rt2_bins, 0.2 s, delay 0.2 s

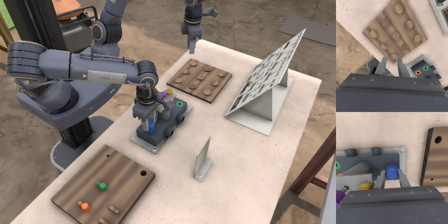R 509 -93 87, 0 0 -100, 4 -100 0, 34. L 459 286 175, 0 0 -100, 72 -70 0, 31. Base. Camera 890 -570 806, -36 57 -73, 84 54 1

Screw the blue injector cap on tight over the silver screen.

0 128 128 128 128 128 48 204 128 128 128 128 128 128 183 128 128 128
